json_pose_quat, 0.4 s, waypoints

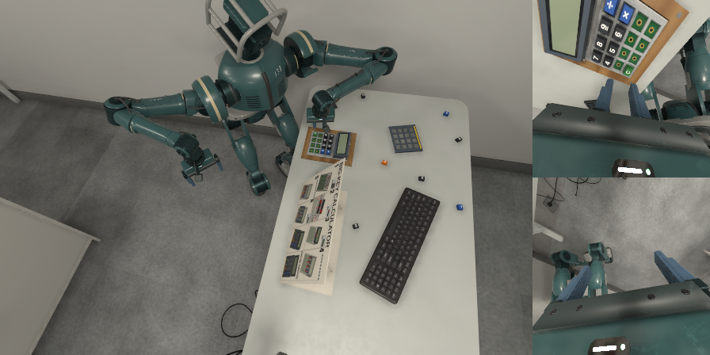R 277 -365 186, 0 0 -100, 0 -100 0, 110. L 265 164 92, -17 11 -98, -53 -85 0, 28. Base. Camera 895 -316 1134, -45 13 -88, 49 87 -12
{"right": {"position": [0.277, -0.365, 0.186], "rotation": [0.000, -1.000, 0.000, -0.001], "gripper": 0.110}, "left": {"position": [0.265, 0.164, 0.092], "rotation": [0.027, -0.956, 0.275, 0.099], "gripper": 0.028}, "base": [0.000, 0.000, 0.000]}

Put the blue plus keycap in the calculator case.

{"left": {"position": [0.324, 0.220, 0.154], "rotation": [-0.009, -0.990, -0.075, 0.117]}}
